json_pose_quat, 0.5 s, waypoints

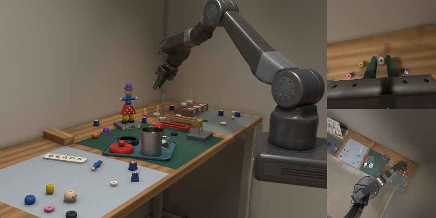R 636 -586 126, 51 -24 -82, -41 -91 1, 21. Base. Camera 222 1256 458, 20 -95 -23, -98 -21 4
{"arm": {"position": [0.636, -0.586, 0.126], "rotation": [0.066, 0.934, -0.201, 0.289], "gripper": 0.021}, "base": [0.000, 0.000, 0.000]}

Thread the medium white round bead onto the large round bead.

{"arm": {"position": [0.526, -0.577, 0.159], "rotation": [0.050, 0.943, -0.160, 0.289], "gripper": 0.018}}
